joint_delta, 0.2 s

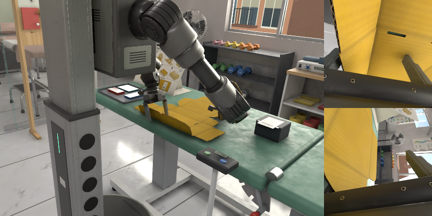R joints 35 28 -58 63 -13 27 121, 643 -114 71, 53 83 -14, -2 17 98, 110. L joints 52 24 -87 108 -65 -31 68, 369 48 18, -1 -34 -94, 100 -3 0, 109. Torso joints 726. Base. Camera -526 -882 564, 66 66 -36, 72 -69 5

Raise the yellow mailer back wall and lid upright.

R502499499497499501500500 L494498498485507500488501 B500500500
